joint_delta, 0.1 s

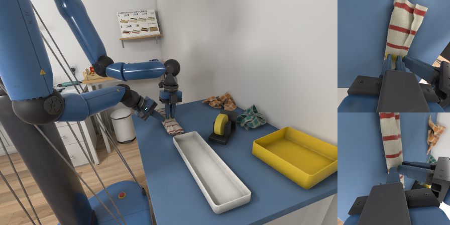R joints -56 -12 94 -39 -56 -28, 385 29 33, 69 9 -72, 71 10 69, 0. L joints -26 10 82 4 -99 -58, 425 32 37, -14 -1 -99, -99 -10 14, 15. Torso joints 753. Base. Camera 275 -688 397, 18 89 -42, 97 -24 -10

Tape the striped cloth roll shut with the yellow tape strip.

R501501500501501499501 L500500495500504500499 B500500500
